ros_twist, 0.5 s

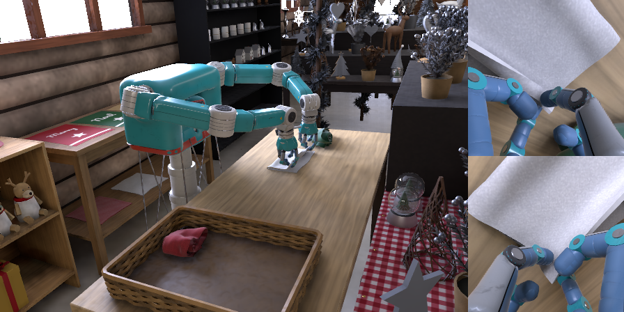R 476 76 832, 0 14 -99, 100 -4 -1, 1, tips 0 1 118, 19 0 91, 0 15 125, -19 0 91. L 487 291 830, -9 11 -99, -99 3 9, 3, tips 0 2 119, 19 0 91, 0 -14 124, -19 0 91. Base. Camera 988 -1302 1445, -45 82 -36, 89 46 -7

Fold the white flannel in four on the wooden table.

right_twist: {linear: {x: -0.001, y: 0.000, z: -0.001}, angular: {x: 0.00, y: 0.00, z: 0.00}}
right_gripper: {position: 0.000}
right_thumb: {thumb_x: 0.000, thumb_y: 0.000, thumb_z: 0.000}
right_index: {index_x: 0.000, index_y: 0.000, index_z: 0.000}
right_middle: {middle_x: 0.000, middle_y: 0.000, middle_z: 0.000}
right_ring: {ring_x: 0.000, ring_y: 0.000, ring_z: 0.000}
left_twist: {linear: {x: 0.000, y: 0.000, z: 0.000}, angular: {x: 0.00, y: 0.00, z: 0.00}}
left_gripper: {position: 0.037}
left_thumb: {thumb_x: 0.000, thumb_y: 0.034, thumb_z: 0.001}
left_index: {index_x: 0.000, index_y: 0.000, index_z: 0.000}
left_middle: {middle_x: 0.000, middle_y: -0.021, middle_z: -0.001}
left_ring: {ring_x: 0.000, ring_y: 0.000, ring_z: 0.000}
cmd_vel: {linear: {x: 0.000, y: 0.000}, angular: {z: 0.000}}
